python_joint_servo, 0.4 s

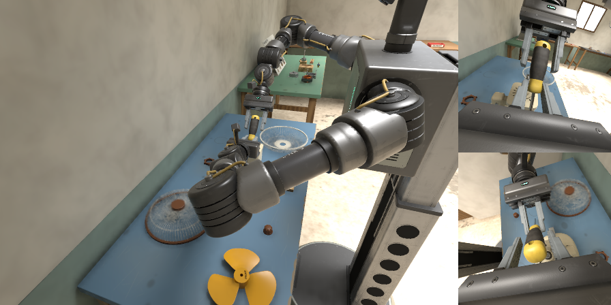R joints 105 33 -112 123 -30 4 -89, 439 -35 282, -1 66 -75, 100 0 -1, 52. L joints 71 41 -105 114 2 13 -118, 440 2 246, 0 -98 -18, -100 0 0, 26. Torso joints 749. Base. Camera 206 800 728, 32 -78 -55, -93 -36 -3
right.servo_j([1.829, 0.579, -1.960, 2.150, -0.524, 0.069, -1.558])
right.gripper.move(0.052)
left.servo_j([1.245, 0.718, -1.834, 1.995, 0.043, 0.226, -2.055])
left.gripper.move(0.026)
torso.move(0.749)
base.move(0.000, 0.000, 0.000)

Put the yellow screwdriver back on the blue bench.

right.servo_j([1.926, 0.669, -1.965, 2.185, -0.543, 0.168, -1.546])
left.servo_j([1.244, 0.718, -1.835, 1.996, 0.044, 0.225, -2.057])
left.gripper.move(0.015)
torso.move(0.750)
